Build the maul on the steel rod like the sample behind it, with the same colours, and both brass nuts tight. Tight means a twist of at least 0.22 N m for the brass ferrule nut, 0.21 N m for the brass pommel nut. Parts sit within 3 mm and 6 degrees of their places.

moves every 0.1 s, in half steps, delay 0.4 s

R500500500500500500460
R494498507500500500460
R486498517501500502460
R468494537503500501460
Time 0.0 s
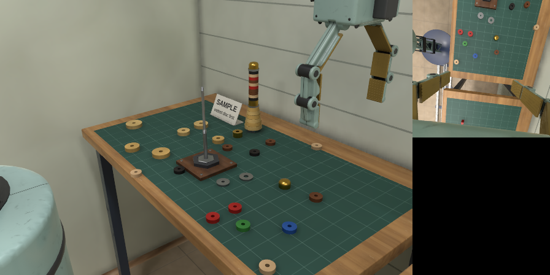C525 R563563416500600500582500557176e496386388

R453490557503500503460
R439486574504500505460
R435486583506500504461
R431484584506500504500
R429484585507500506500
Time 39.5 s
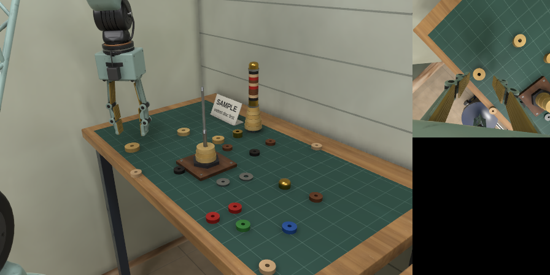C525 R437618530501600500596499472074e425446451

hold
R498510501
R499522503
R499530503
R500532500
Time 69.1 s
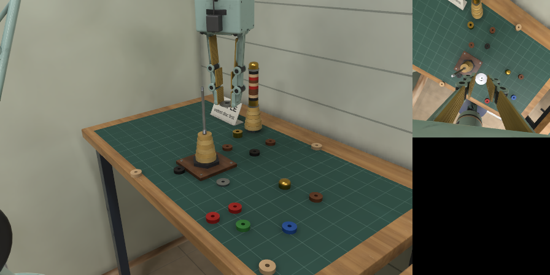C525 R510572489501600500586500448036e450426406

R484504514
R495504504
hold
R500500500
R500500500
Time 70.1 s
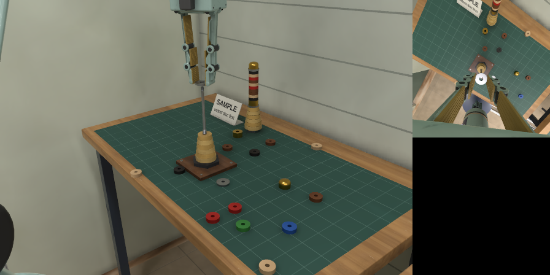C525 R497566499500600500586500449036e445426409

R500586500502500499500
R500590500
R500586500
R500566500
R500546500
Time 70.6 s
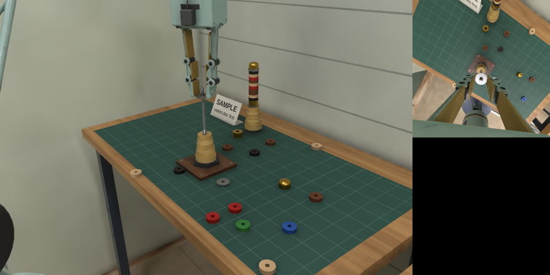C525 R497580499500600499586500449036e449430416

R499530498
R500524500
R500518500
R500514500
hold
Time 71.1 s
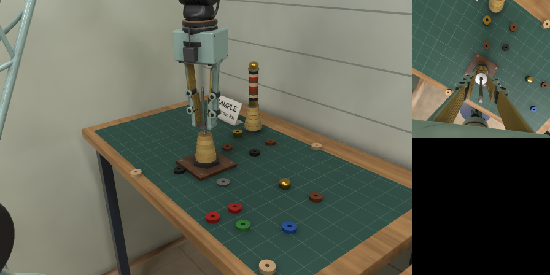C525 R497599499500600500586500450036e453435424

R500502500500500500524
hold
hold
hold
hold
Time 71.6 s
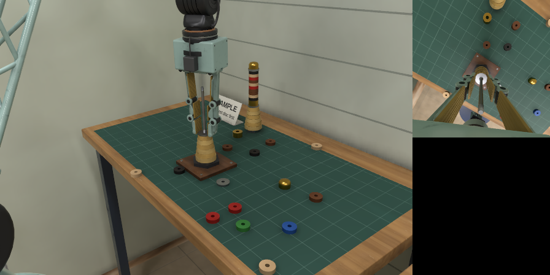C525 R497602499500600500586500450036e454436425

hold
hold
hold
R508496512
R515492528
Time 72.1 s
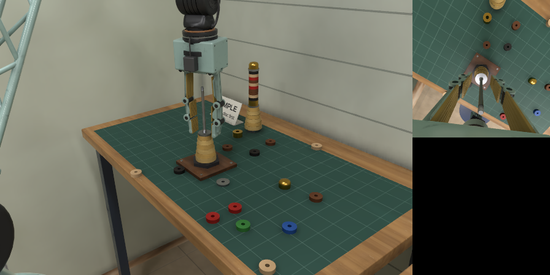C525 R497602499500600500586500450060e454436425

R530486552
R543484575502502499500
R549496588504508498500
R551512593506512495497
R552528595512518492500
R550538594515524489500
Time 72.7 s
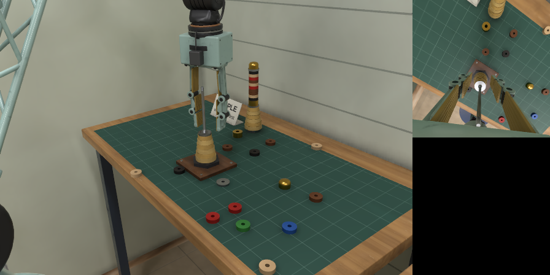C525 R503599510500600500586500449060e457440431

R549542592517526488500
R548546590516526486500
R540548574514524487500
R528550557514520487500
R518540534513514490500
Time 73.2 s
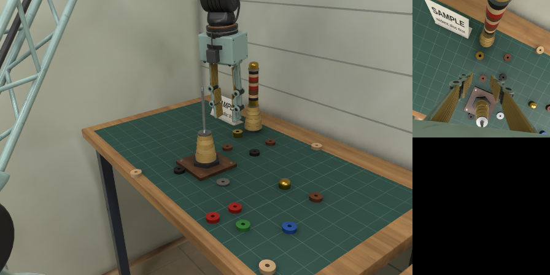C525 R517607535506600506575500434057e465453446

R506528513510508493500
R503514501
hold
hold
hold
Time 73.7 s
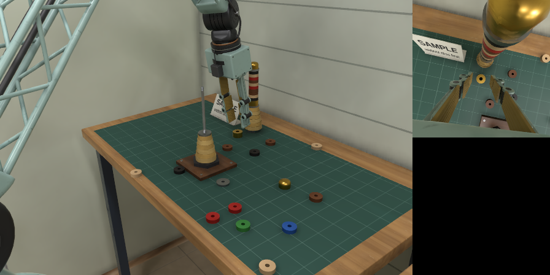C525 R524618548515598512563500423057e467462456

R500512500
R500524500
R501532502
R500532500
R500524500
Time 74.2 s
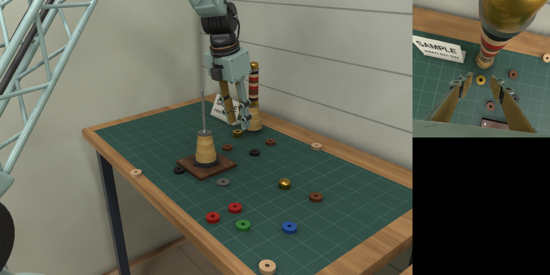C525 R524619548516598514563501423057e467462456

R500514500499500498500
hold
R500502500500500500500
hold
R500500500500500500463
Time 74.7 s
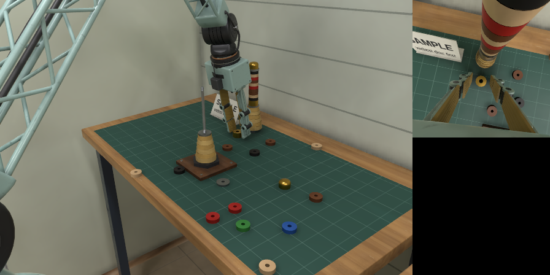C525 R524626548516598513563500423057e469466459

hold
hold
hold
hold
hold
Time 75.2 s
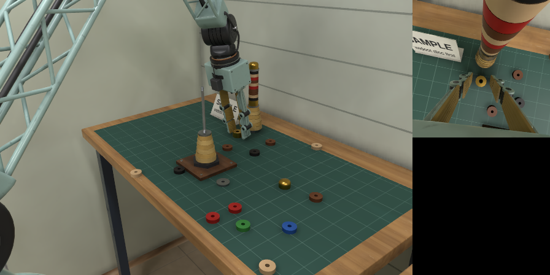C525 R524627548516598513563500423055e469466459

hold
hold
R500486500500500500490
R499466498
R494436492
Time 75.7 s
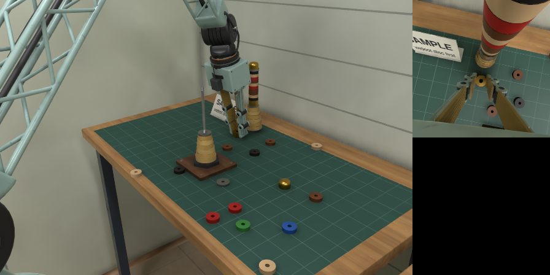C525 R524627548516598513563500423031e469466459

R490416483500502500500
R481406463
R472408449
R469410442
R468412440496502502500
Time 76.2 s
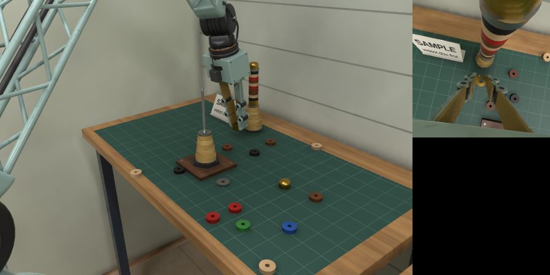C525 R522612545517598514563500422031e465459453

R468412440
R467410442
R469410442
R468412440496502502500
R463420433
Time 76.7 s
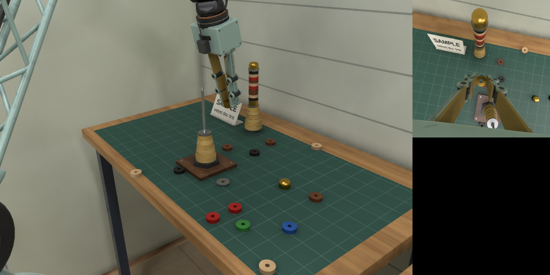C525 R515589531517597514562501422031e454440433

R460432426496502502500
R457454421
R457478421
R465494439
R480502461495502504500
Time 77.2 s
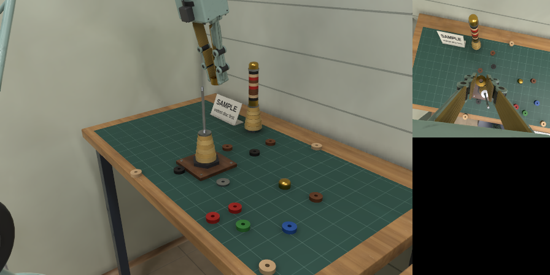C525 R505567513518597514561500421031e442426410

R492506482
hold
hold
hold
R498508501
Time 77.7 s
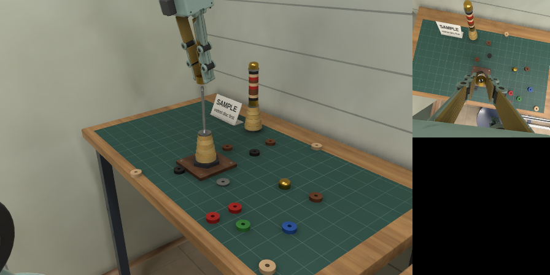C525 R497564499516598513561500421031e436421399

R497518499
R499530498
R499542498
R500562500502500499500
R500580500
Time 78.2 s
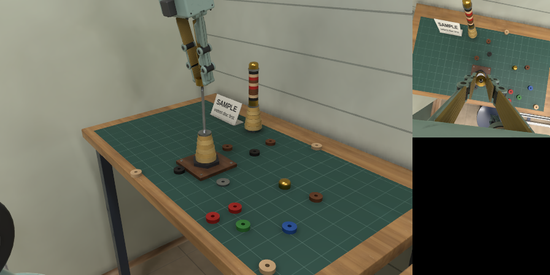C525 R497567499516598512561500420031e437422400

R500590500
R500588500
R499570498
R500552500
R500530500
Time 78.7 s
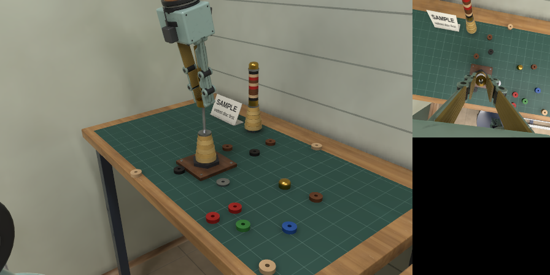C525 R497585499516598513561500420031e442426409

R499518498
R499506498
hold
hold
R500502500500514500500
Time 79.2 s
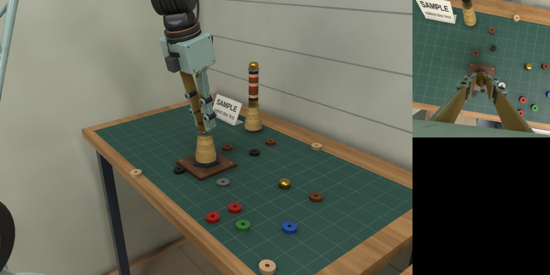C525 R497598499517598513561500421031e446430417

R500502500500530500500
R500502500500534500500
R499502498500534500500
R499502498500534500500
R499502498500534500500
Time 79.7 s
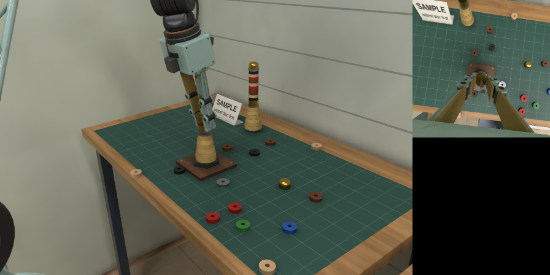C525 R497598499518598511552500414031e445430418

R500502500500536500500
R500502500500534500500
R500502500500534500500
R499502498500534500500
R499502498500534500500
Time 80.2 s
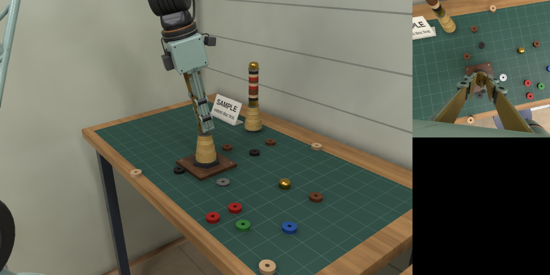C525 R497598499521598504521500402031e444431421

R499500498500532500500
R500500500500520500500
hold
hold
R500500500500500500514
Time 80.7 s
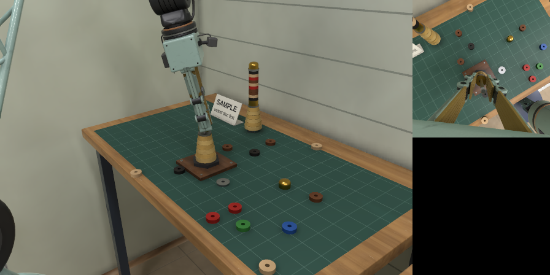C525 R497598499521598498490500401031e445433424

hold
hold
hold
hold
hold
hold
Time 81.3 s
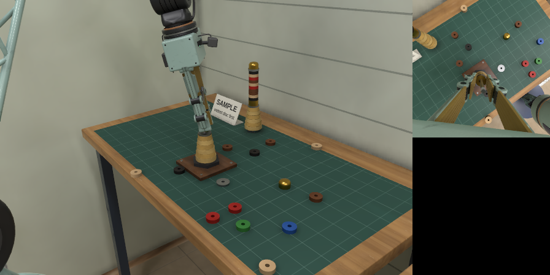C525 R497598499520598497487500401040e445433425

R499500498502500504500
R497502499503502512500
R500502500503502521500
R501502502504500527500
R500502500502498523500
R500502500503494516500
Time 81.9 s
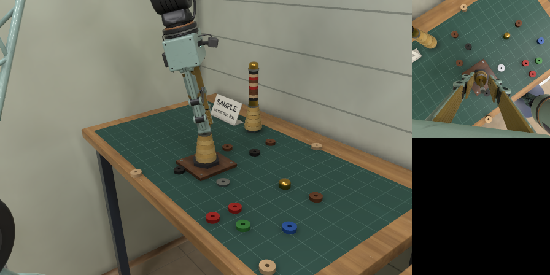C525 R497598499515599498486500401045e446433424

R498502501501468511500
R499500498500438504500
R498502501500424500500
R500500500500420500500
R500500500500420500500
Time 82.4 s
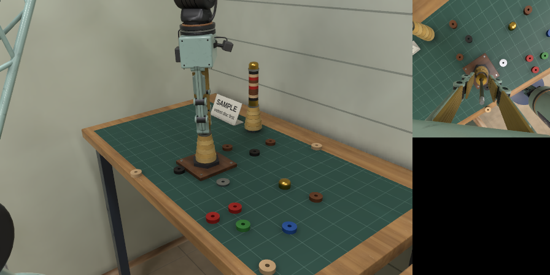C525 R497599499500600500497500400045e453435423

R500500500500422500500
R500500500500422500500
R500500500500422500500
R500500500500422500500
R500500500500422500500
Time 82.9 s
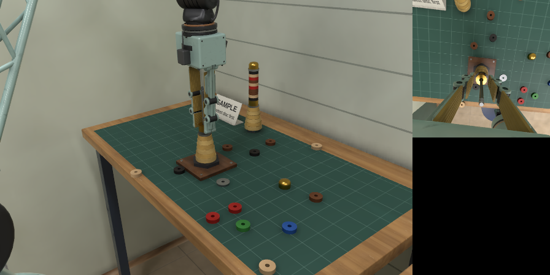C525 R497599499500600500566500425045e453435424

R500500500500422500500
R500500500500422500500
R500500500500422500500
R500500500500422500500
R500500500500422500500
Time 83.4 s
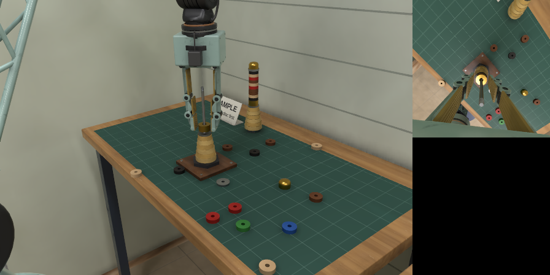C525 R497599499500600500600500499045e453435424

R500500500500422500500
R500500500500424500500
R500500500500422500500
R500500500500422500500
R500500500501422502500
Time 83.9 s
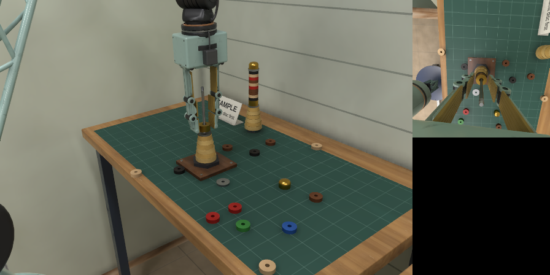C525 R497599499500600500579500562045e453435424

R500500500501422502500
R500500500500424500500
R500500500500422500500
R500500500500422500500
R500500500500422500500
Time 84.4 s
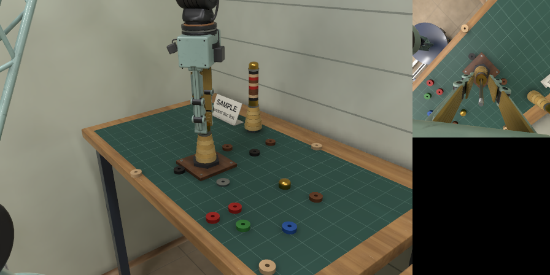C525 R497599499500600500515500599045e453435423

R500500500500428500500
R500500500500456500500
hold
hold
R500500500500500500475
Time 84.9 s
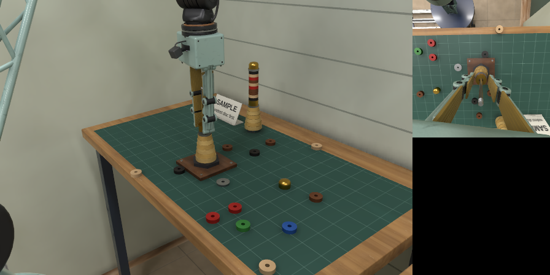C525 R497599499500600500445500583045e453435424

hold
hold
hold
hold
hold
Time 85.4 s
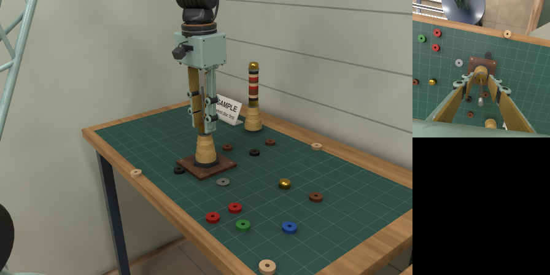C525 R497599499500600500439500579032e453435424

R500500500500506500500
R500500500500536500500
R500502500500566500500
R500502500500578500500
R500502500500578500500
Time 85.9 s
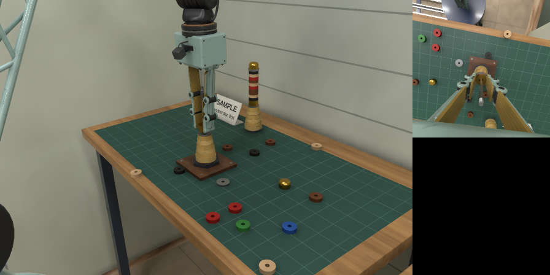C525 R497599499500600500444500583031e453435424

R500502500500578500500
R500502500500580500500
R500502500500580500500
R500502500500580500500
R500502500500580500500
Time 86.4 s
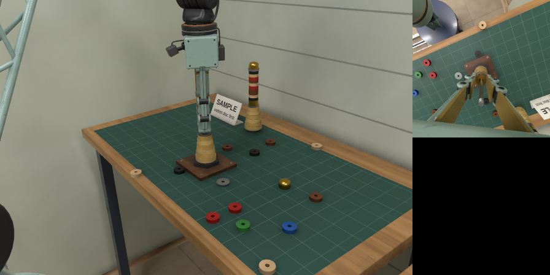C525 R497599499500600500514500599031e453435423

R500502500500580500500
R500502500498580501500
R500502500498580501500
R499502498500580500500
R499502498500580500500
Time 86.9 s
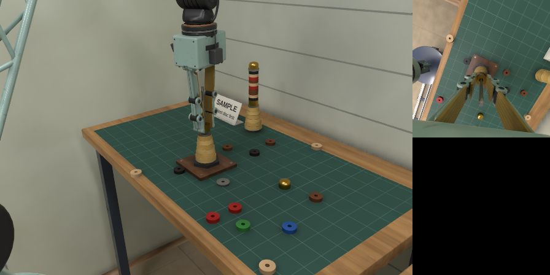C525 R497599499500600500575500567031e453435423

R500502500498580501500
R500502500498580501500
R499502498500578500500
R499502498500578500500
R500502500498580501500
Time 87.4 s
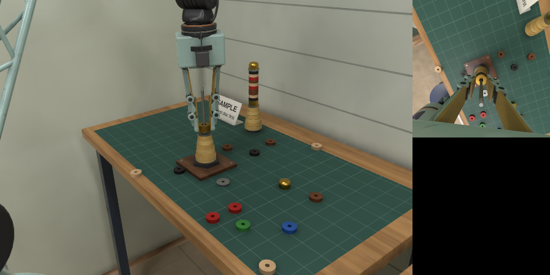C525 R497599499500600500599500488031e453435423

R500502500498580501500
R499502498500580500500
R499502498500580500500
R500502500498580501500
R498502501498580501500
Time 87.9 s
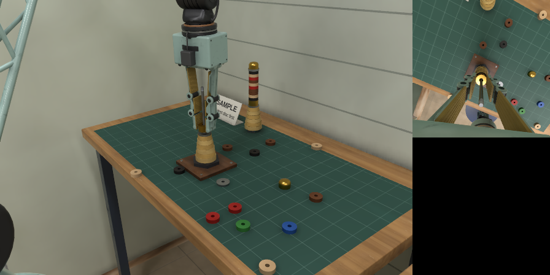C525 R497599499500600500563500422031e453435424

R497502499500578500500
R497502499500578500500
R500502500499580503500
R500502500499580503500
R500502500500580500500
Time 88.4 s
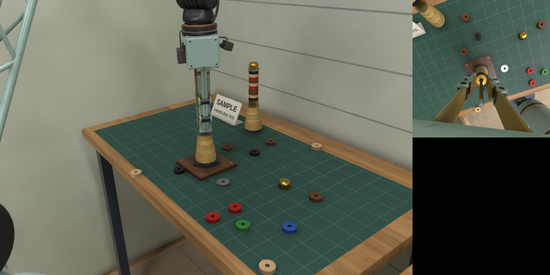C525 R497599499501600500492500400031e453435423

R498502501500580500500
R498502501500580500500
R498502501500578500500
R500502500500578500500
R500502500501580502500
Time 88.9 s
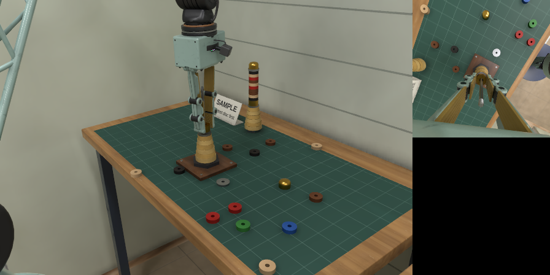C525 R497599499500600500430500429031e453435424

R500502500501580502500
R498502501500568500500
R499500503500536500500
hold
hold
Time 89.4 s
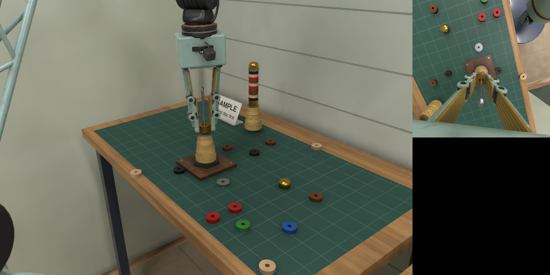C525 R497599499500600500400500504031e453435423

R500500500500500500514
hold
hold
hold
R500500500500498500500
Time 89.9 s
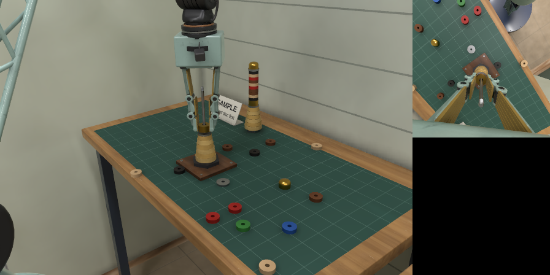C525 R497599499500600500401500514031e453435424

R500500500500472500500
R500500500501440502500
R500500500501422502500
R500500500500420500500
R500500500500420500500
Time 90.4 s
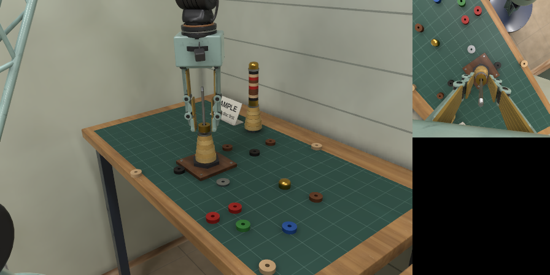C525 R497599499500600500400500505045e453435424

R500500500500420500500
R500500500500420500500
R500500500500420500500
R500500500500420500500
R500500500500422500500
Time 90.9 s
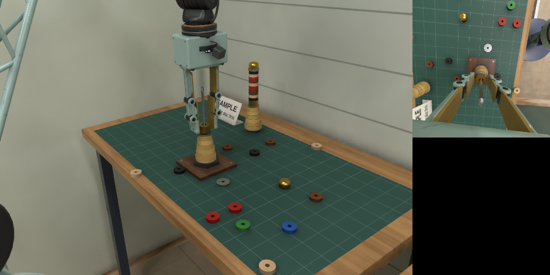C525 R497599499500600500424500435045e453435424

R500500500500422500500
R500500500500420500500
R500500500500420500500
R500500500500422500500
R500500500500422500500
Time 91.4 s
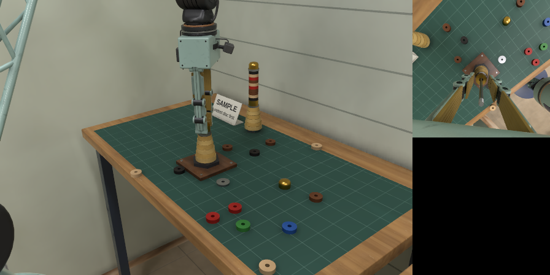C525 R497599499500600500491500400045e453435424

R500500500500420500500
R500500500500420500500
R500500500500420500500
R500500500500420500500
R500500500500422500500
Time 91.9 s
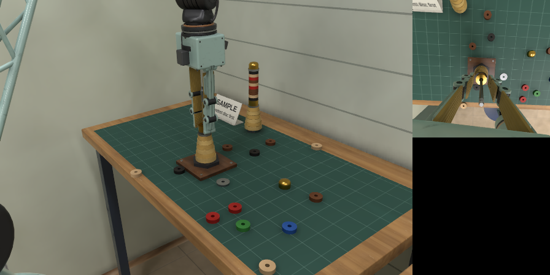C525 R497599499500600500563500422045e453435424

R500502500500422500500
R500500500500420500500
R500500500500420500500
R500500500500420500500
R500500500500420500500
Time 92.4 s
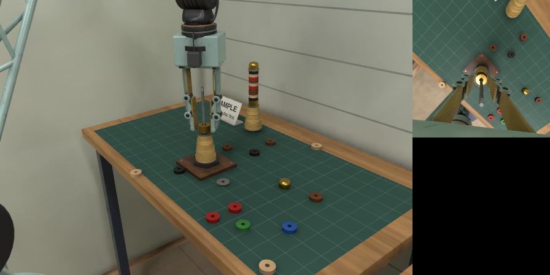C525 R497599499500600500599500488045e453435424

R500500500500422500500
R500500500500422500500
R500500500500420500500
R500500500500420500500
R500500500500420500500
